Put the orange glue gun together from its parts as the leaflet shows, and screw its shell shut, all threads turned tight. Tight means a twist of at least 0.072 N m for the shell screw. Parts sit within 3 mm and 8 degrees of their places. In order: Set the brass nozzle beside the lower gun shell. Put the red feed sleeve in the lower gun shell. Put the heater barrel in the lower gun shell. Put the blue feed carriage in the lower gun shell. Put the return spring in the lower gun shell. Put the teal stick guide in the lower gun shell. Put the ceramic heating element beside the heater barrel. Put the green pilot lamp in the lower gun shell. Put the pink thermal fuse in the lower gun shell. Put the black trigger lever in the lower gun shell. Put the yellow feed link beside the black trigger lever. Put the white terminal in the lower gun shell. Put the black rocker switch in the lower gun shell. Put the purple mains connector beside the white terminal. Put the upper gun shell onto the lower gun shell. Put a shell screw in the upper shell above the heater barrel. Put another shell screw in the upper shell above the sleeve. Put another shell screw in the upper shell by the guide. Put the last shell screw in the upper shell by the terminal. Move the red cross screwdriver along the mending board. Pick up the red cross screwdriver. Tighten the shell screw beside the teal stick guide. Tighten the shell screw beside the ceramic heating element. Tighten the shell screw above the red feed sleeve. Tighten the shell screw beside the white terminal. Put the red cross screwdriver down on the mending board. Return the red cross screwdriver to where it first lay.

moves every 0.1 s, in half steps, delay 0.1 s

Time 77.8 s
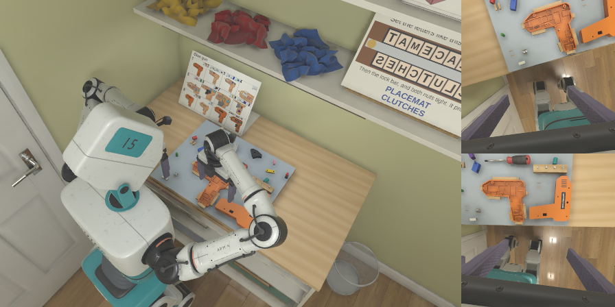C553 R498760409500600500574500433128e533704343 L437769438500600500574500433128e384720487

hold
R498500500
R494502501500500504500
R484506502501502510500
R471510502500504518500
R457510503501504526500
R447508503500504532500
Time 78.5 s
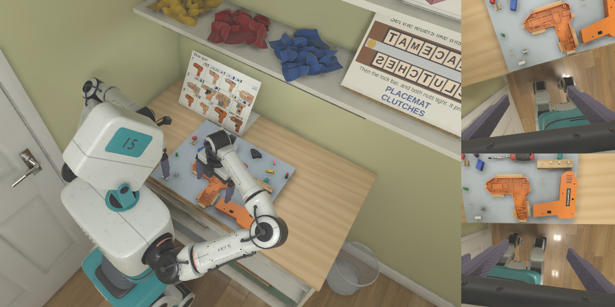C553 R493761409490600500573507432128e535707344 L437769438500600500574500433128e384720487

R437506504499508540500e515524496
R427500507498512548500e517530492
R420488510497514554500e519538494
R418476514497518560500e521544495
R421460520494524564500e521548491
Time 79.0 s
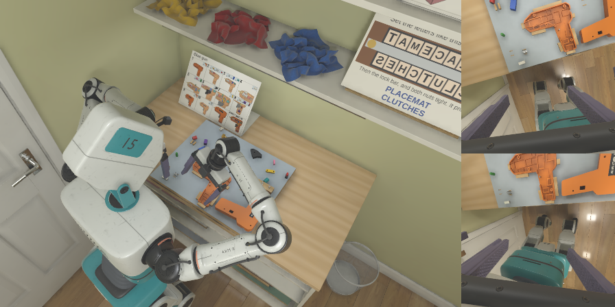C553 R474761411450587502556535425128e540716342 L437769438500600500574500433128e384720487

R426444525491528569500e522554485
R439430535487532575500e520556484
R458418545484536579500e518558482
R481410556480540580500e517560476
R506408565476542582500e513558475
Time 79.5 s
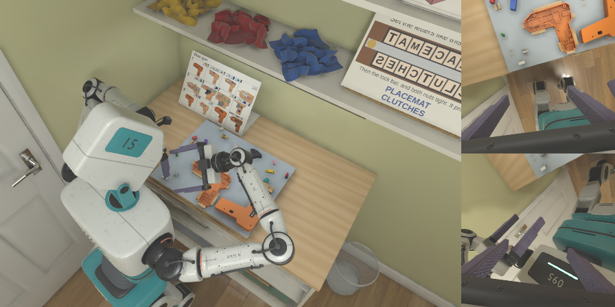C553 R458743421409538518502546411128e545731338 L438769438500600500574500433128e383720487

R531416572470544581500e509552477
R557430580466546578500e507554475
R580452585460546578500e505552472
R600480587454546575500e504550470
R616512587448548574500e502544470
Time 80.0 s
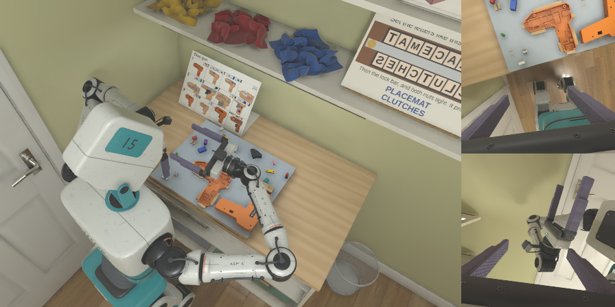C553 R472725442418482554445496416128e546744332 L437769438500600500574500433128e383720487

R625544584445548572500e500538470
R623572578439546567500
R612590568436542563500
R594602554433538556500
R570608539431530550500e500504502
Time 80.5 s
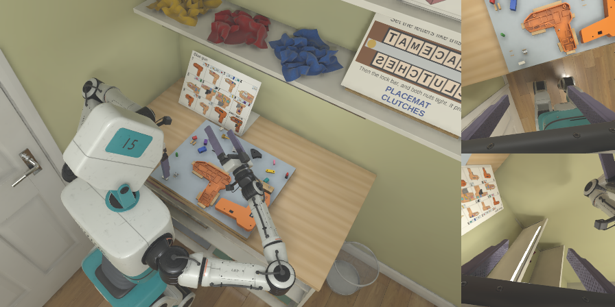C553 R503741462462486592446423466128e546753327 L438769438500600500574500433128e384720487

R542610519430524546500e501496506
R512616498428516541500e501502510
R491616477429510539500e501506510
R471610456429502535500e500504514
R459596438432496528500e500500514
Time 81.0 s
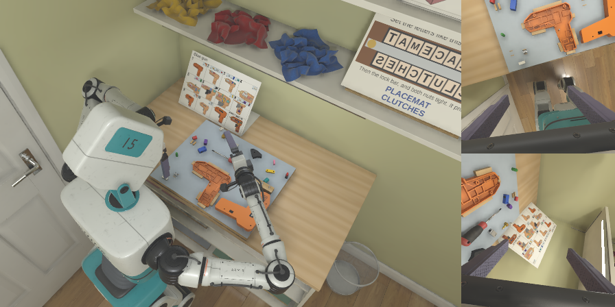C553 R509772462474536590482407532128e546753330 L438769438500600500574500433128e384720487

R463584427437492518500
R477568423443490505500
R500556423448490494500
R525544429456490482500e500486514
R545534433461488475500
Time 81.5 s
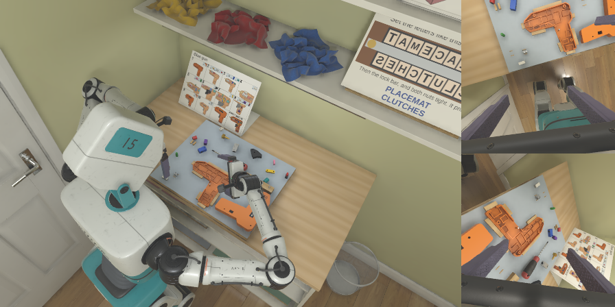C553 R503792443465574557485435575128e546750332 L437769438500600500574500433128e384719488

R559524435465490471500
R564516437467492472500
R564508437469494474500
R562500441471494476500
R557494445472496478500e499484508
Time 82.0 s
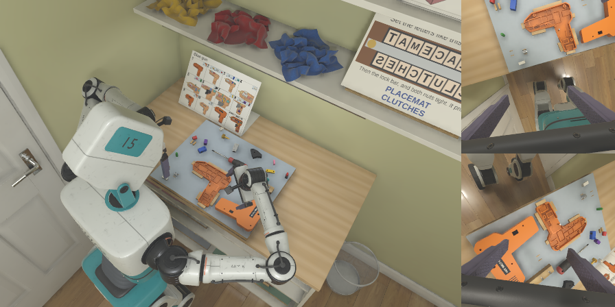C553 R518796425481594528467467588128e546744333 L437769438500600500574500433128e384719488

R549492450474498481500e501490510
R542490453478498483500
R537486460482498486500
R533490464483498488500
R524488471485498490500
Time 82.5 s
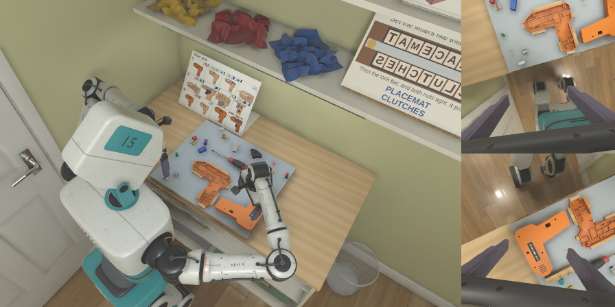C553 R530794412495600508462491592128e546741334 L437769438500600500574500433128e383719488

R517490478489498493500
R512492485493500495500
R507496491
hold
hold
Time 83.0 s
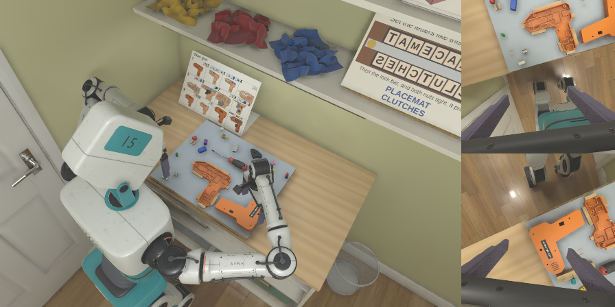C553 R533792407500600500461500592128e546740335 L437769438500600500574500433128e383719488

hold
B500500496
B500500483
B500500465
R502500496 L502500498 B500500449
B500500440
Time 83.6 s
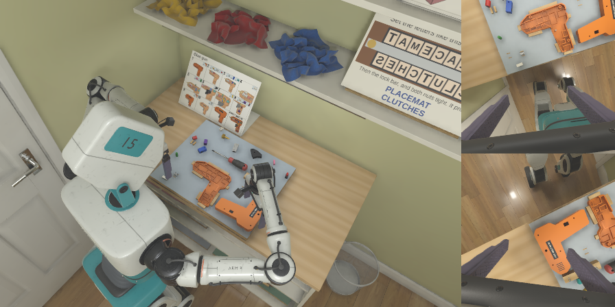C553 R536792399500600500468500595128e543740322 L443769437500600500569500428128e395719490

B500500436
R500500500 L500500500 B500500438
B500500447
B500500461
B500500479
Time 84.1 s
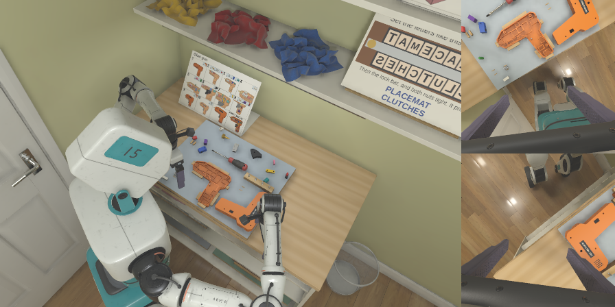C553 R541792371500600501489499599128e531740296 L458769429500600500552500415128e422719491

R500500504 B504500494
L498500502 B517500501
B532500503
B543500502
B546500502
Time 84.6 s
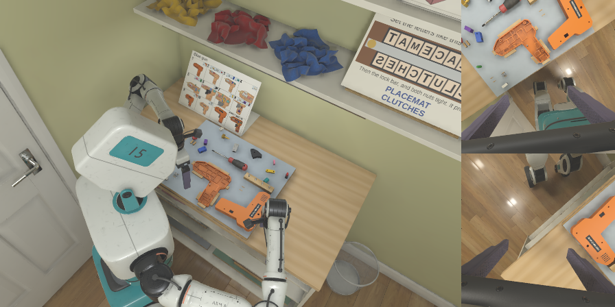C553 R549792374500600501491499600128e541740302 L466769432500600500550500414128e433719497

B539500502
B525500501
hold
hold
hold
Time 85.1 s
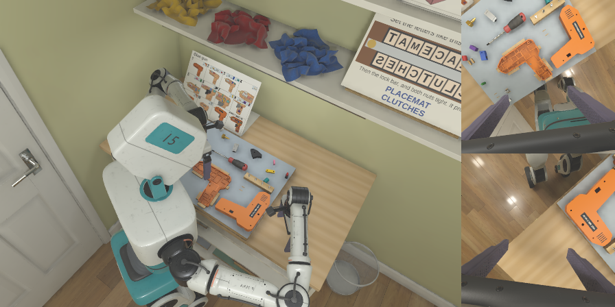C553 R562792382500600500490500600128e551740308 L479769440500600500551500414128e442719503

hold
hold
hold
hold
R503506494 L500500500500500500460
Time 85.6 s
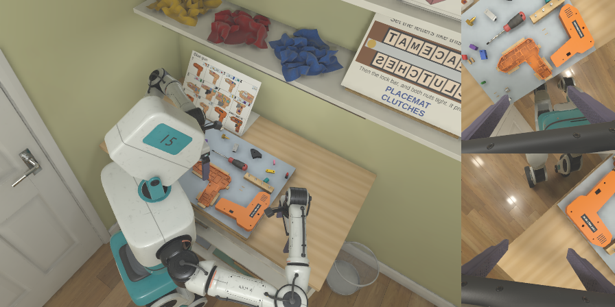C553 R561792381500600500490500600128e551740308 L478769440500600500551500414128e442719503

R510516485 L502500502500498500460
R523534463 L503500506500486500460
R533550442 L504500517500470500500
R541562429 L508500529500446500460
R541564431 L513500542500426500460
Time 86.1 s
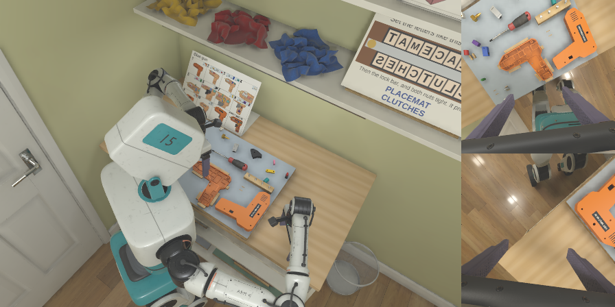C553 R566800372500600500490499600128e547745298 L479769442500600500564500423088e439719504

R531562449 L514500550500414500460e461496509
R518556470 L514500552500410500467e461494507
R508540487 L516500552502410500500e467496508
R502522496 L516500552502408500500e473496505
L516500552500408500500e473498505
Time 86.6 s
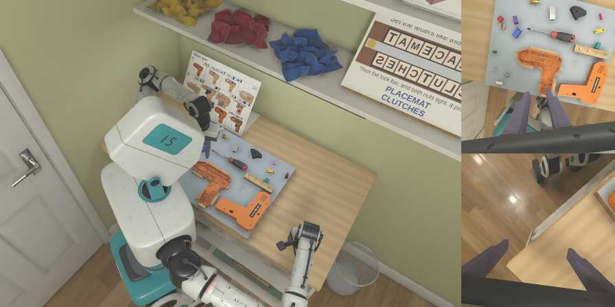C553 R572814362500600500490500600128e544749292 L483769456500600500600500495034e430718507

R500502500 L516500552500408498500
L514500552502410500500
R500500500 L514500552502410500500
L516500552502408500500
L516500552502408500500e484494500
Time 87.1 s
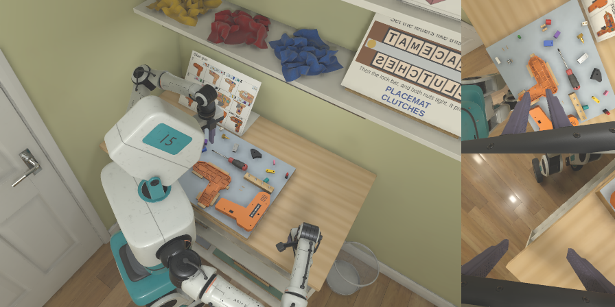C553 R572815362500600500490500600128e544749292 L488769470500600500569500573034e425719508

L516500552502408498500e486492498
L516498552502408498500e486496500
L516500552500410500500e494496499
L516504552500410500500
L516518550502408500500
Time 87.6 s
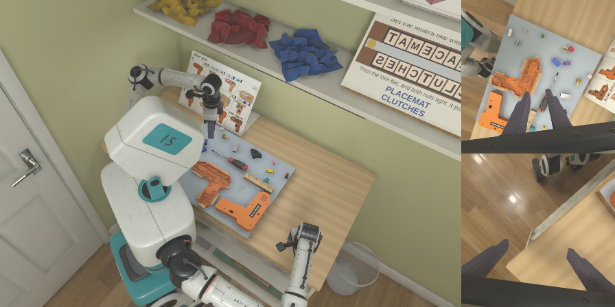C553 R572815362500600500490500600128e544749292 L492769484500600499489500599034e422718508

L516536550502408500500
L516554552502408498500
L514566552502408498500e495516505
L514572552500410500500e501514504
L516572552500410500500
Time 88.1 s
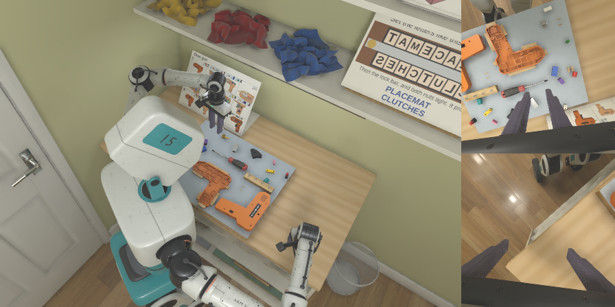C553 R572815362500600500490500600128e544749292 L496782499500600500417500555034e422722509

L516574552502408500500
L516572552502408498500
L516572550502408498500
L516572552502408500500
L516572552500410500500
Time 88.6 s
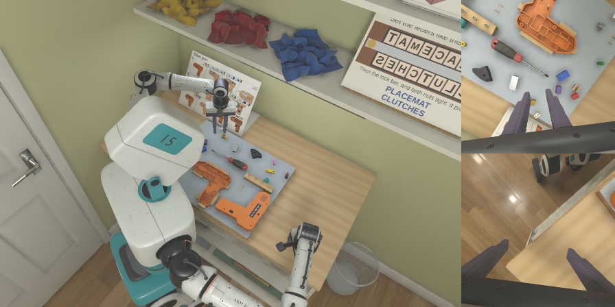C553 R572815362500600500490500600128e544749292 L500802513499600500404499472034e427728510

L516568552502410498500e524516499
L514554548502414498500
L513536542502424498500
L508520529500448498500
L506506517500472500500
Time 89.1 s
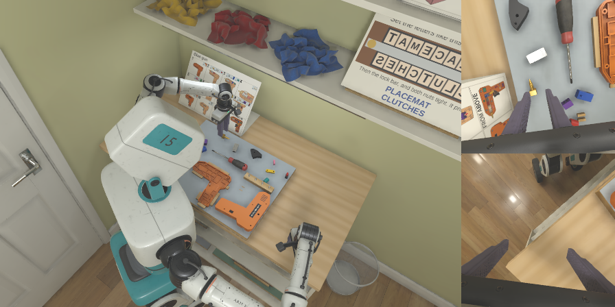C553 R572815362500600500490500600128e544749292 L504817525500600500450500413034e433733510

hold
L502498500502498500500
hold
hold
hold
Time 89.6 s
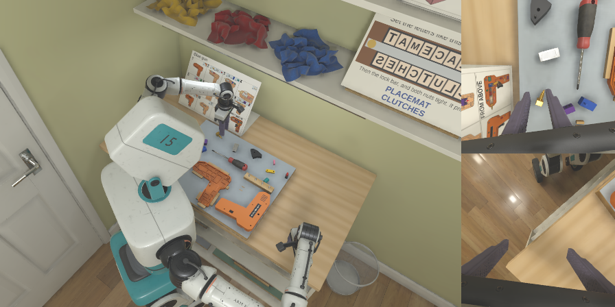C553 R572815362500600500490500600128e544749292 L505817527500600500458500409034e434733510

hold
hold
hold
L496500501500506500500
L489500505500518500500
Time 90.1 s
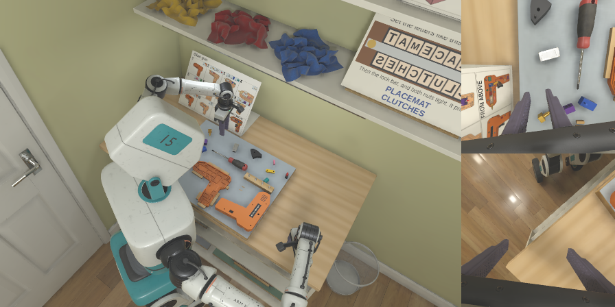C553 R572815362500600500490500600128e544749292 L505817527500600500457500410034e433733510

L476500511500542500500
L464500518500564500500
L455500523498578500500
L453500522498586500500
L455502523500584500500
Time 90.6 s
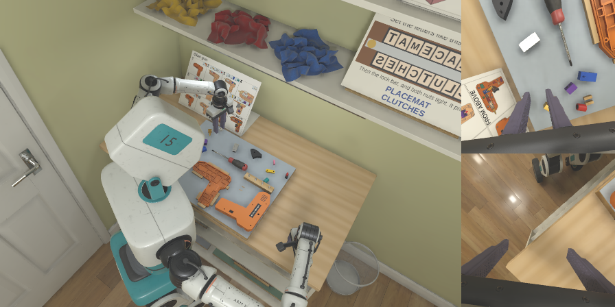C553 R572815362500600500490500600128e544749292 L496817531500600500417500444034e424735512

L459500519500574500500
L472500513500550500500e476498501
L485500506500528500500
L496500503
hold
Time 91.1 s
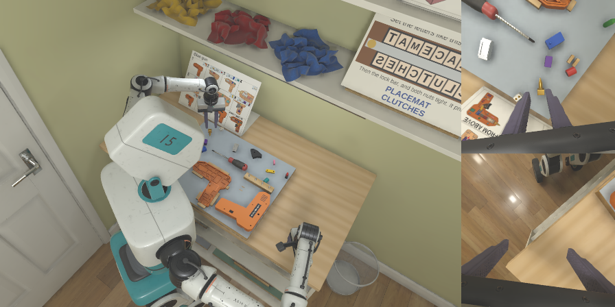C553 R572815362500600500490500600128e544749292 L488817535500600500401500490034e418735512

L500500500500500500500
hold
hold
L496500503500508500500
L489500507500514500500
hold
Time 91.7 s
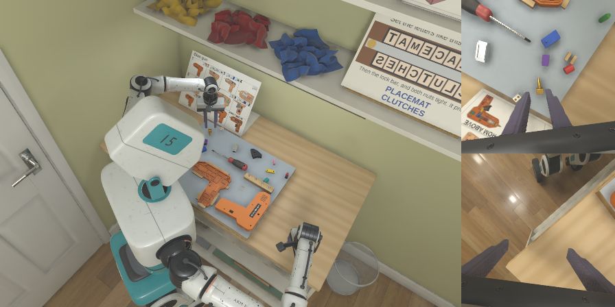C553 R572815362500600500490500600128e544749292 L487817536500600500400500495034e417735512

hold
hold
L500506500500502500500
L500516500
L500530500
L500538500
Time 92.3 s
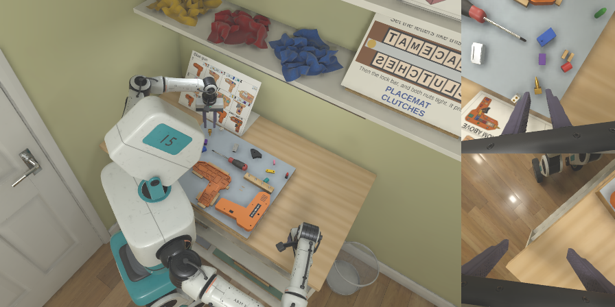C553 R572815362500600500490500600128e544749292 L487819536500600500400500497034e417736512

L500532500
L500520500
L500508500
hold
hold
